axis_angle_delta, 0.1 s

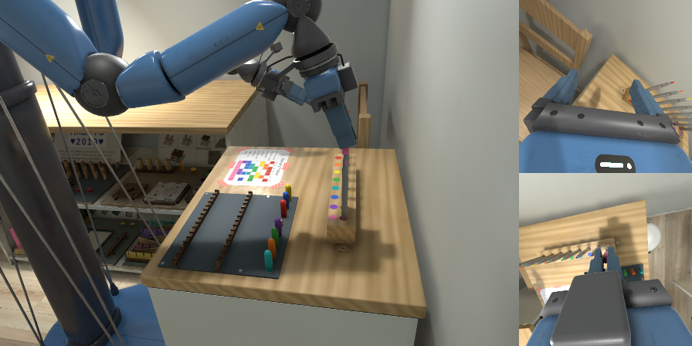R 667 -79 1011, 34 0 -94, 0 -100 0, 11. L 551 309 950, 82 18 -54, 38 -88 29, 94. Base. Camera 676 -674 1273, -24 85 -48, 97 22 -9

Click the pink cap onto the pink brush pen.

right position: 0.1 0.0 -0.7; gripper: 0.0
left position: 0.0 0.0 0.0
base: 0.0 0.0 0.0
